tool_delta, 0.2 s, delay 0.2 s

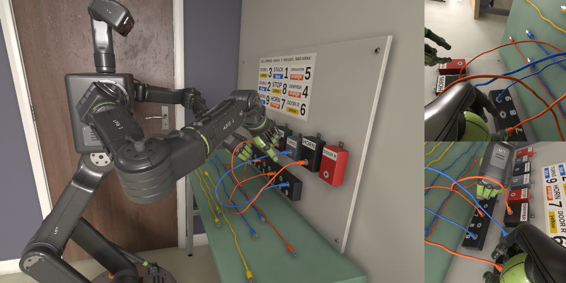R 192 242 665, 59 80 -7, 9 3 100, 12, tips 15 28 124, 15 66 126, 6 43 74, -10 40 66, -22 39 60. L 139 332 852, 64 71 30, -44 2 90, 11, tips 15 -28 124, 15 -66 125, 6 -43 74, -10 -40 66, -22 -39 59. Base. Camera 497, 1 29 96, 100 -2 0

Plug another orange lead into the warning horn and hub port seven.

R519466496520496527499t500500500i500500500m500499499r500500500l500500501 L515524458480498479499t500500500i500500500m500500500r500500500l500500500 B500500500
